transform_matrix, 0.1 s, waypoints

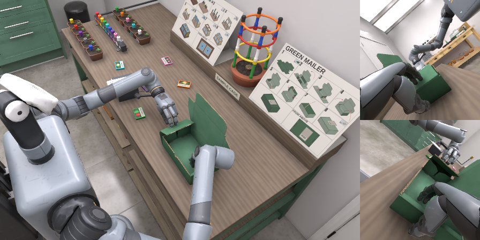R 536 -74 821, 1 -6 -100, -1 100 -6, 65, tips 17 4 123, 27 83 125, 6 87 124, -13 40 65. L 533 177 876, 1 -63 -78, -2 78 -63, 55, tips 17 -12 124, 27 -84 125, 6 -83 124, -13 -40 67. Base. Camera 144 -531 1819, 35 56 -75, 86 -51 2
right matrix: -1.000 -0.012 0.011 0.536 -0.013 0.998 -0.065 -0.074 -0.010 -0.065 -0.998 0.821; gripper: 0.065; thumb: 0.017 0.004 0.123; index: 0.027 0.083 0.125; middle: 0.006 0.087 0.124; ring: -0.013 0.040 0.065
left matrix: -1.000 -0.017 0.011 0.533 -0.020 0.779 -0.626 0.177 0.002 -0.627 -0.779 0.876; gripper: 0.055; thumb: 0.017 -0.012 0.124; index: 0.027 -0.084 0.125; middle: 0.006 -0.083 0.124; ring: -0.013 -0.040 0.067
base: 0.000 0.000 0.000

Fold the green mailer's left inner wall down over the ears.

right matrix: -1.000 -0.013 0.006 0.535 -0.014 0.996 -0.093 -0.074 -0.005 -0.093 -0.996 0.811; gripper: 0.066; thumb: 0.017 0.006 0.123; index: 0.027 0.085 0.124
left matrix: -1.000 -0.015 0.011 0.536 -0.019 0.807 -0.590 0.144 0.000 -0.590 -0.808 0.878; gripper: 0.056; thumb: 0.017 -0.011 0.124; index: 0.027 -0.083 0.125; middle: 0.006 -0.083 0.125; ring: -0.013 -0.040 0.068
